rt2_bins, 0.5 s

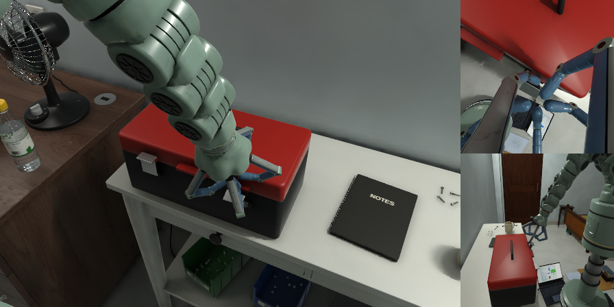R 561 7 157, 40 1 -92, -29 -95 -13, 9, tips 0 0 192, 15 -5 133, 9 13 133, -9 13 133, -15 -5 133. Camera 93 -210 703, 67 33 -67, 44 -90 -1

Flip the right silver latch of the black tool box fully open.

0 111 128 99 128 128 128 242 128 128 128 128 128 128 128 128 128 128 128 128 128 128 128
